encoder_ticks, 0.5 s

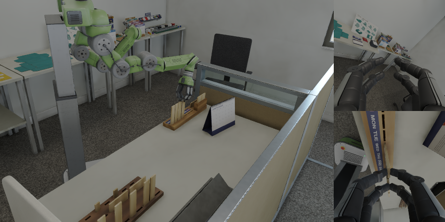R joints -6 31 52 8 40 -142 120, 565 -210 166, -31 -28 -91, 50 -86 10, 0, tips 19 -9 146, 18 7 146, -18 5 145, -18 -5 145. L joints 7 -24 65 93 72 105 -42, 422 483 451, 11 98 -15, 82 0 58, 20, tips 19 18 147, 18 -18 147, -18 -18 147, -18 18 147. Torso joints 725. Base. Camera -163 -1591 939, 36 80 -48, 92 -39 4
1981,2400,2635,2136,2504,434,3411,0,19,-9,146,18,7,146,-18,5,145,-18,-5,145,2127,1776,2788,3104,2871,3240,1566,20,19,18,147,18,-18,147,-18,-18,147,-18,18,147,725,0,0,2048

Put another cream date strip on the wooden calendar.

1981,2400,2634,2136,2503,434,3411,7,19,-13,146,18,11,147,-18,9,146,-18,-9,146,2127,1776,2788,3104,2871,3240,1566,20,19,18,147,18,-18,146,-18,-18,147,-18,19,147,724,0,0,2048
